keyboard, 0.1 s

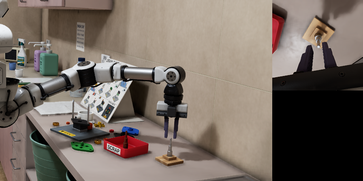R 153 416 1430, 1 100 0, 99 -1 -15, 21. Base. Camera 1434, 1 18 98, 100 -6 0

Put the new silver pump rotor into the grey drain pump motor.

> d1 f6
